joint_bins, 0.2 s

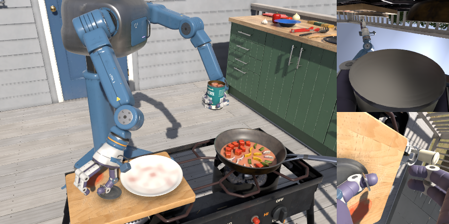R joints 115 54 62 -79 -52 112, 420 -762 834, -25 -57 -78, -23 -75 62, 44, tips 0 -31 130, 12 30 130, -12 29 130. L joints 88 -17 56 111 -78 118, 603 -165 873, 11 -99 2, 99 11 0, 17, tips 0 25 142, 12 -10 142, -12 -9 142. Torso joints 713. Camera 847 -1213 1394, -35 82 -46, 92 39 0

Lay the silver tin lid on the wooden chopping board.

112 117 114 139 119 147 89 128 128 128 128 128 128 128 128 128 128 128 128 128 128 128 4 128 128 128 128 128 128 128 128 128 128
